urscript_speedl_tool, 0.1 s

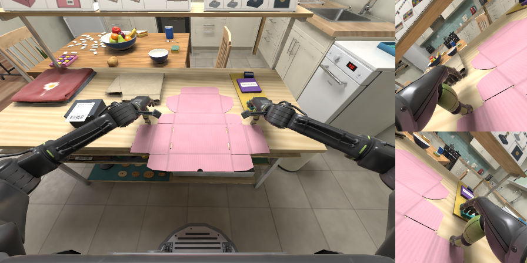R 247 474 502, 0 94 35, 2 -35 94, 72, tips 15 3 124, 21 91 126, 4 90 125, -12 92 122, -28 93 108. L -218 473 506, 1 94 35, -2 35 -94, 74, tips 15 -2 125, 21 -91 126, 4 -91 125, -12 -91 122, -28 -93 108. Base. Head 0 50. Camera 1303, 0 77 64, 100 0 0

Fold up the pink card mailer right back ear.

speedl(in_tool([0.001, -0.019, -0.008, 0.00, 0.00, 0.00]), a=5) # right
rq_move(50) # right
set_thumb([0.000, 0.000, 0.000]) # right
set_index([0.000, 0.000, 0.000]) # right
set_middle([0.000, 0.000, 0.000]) # right
set_ring([0.000, 0.000, 0.000]) # right
set_little([0.000, 0.000, 0.000]) # right
speedl(in_tool([0.000, 0.012, -0.005, 0.00, 0.00, 0.00]), a=5) # left
rq_move(52) # left
set_thumb([0.010, -0.009, 0.004]) # left
set_index([0.000, 0.000, 0.000]) # left
set_middle([0.000, 0.000, 0.000]) # left
set_ring([0.000, 0.000, 0.000]) # left
set_little([0.000, 0.000, 0.000]) # left
set_base([0.000, 0.000, 0.00])
set_head([0.00, 0.00])
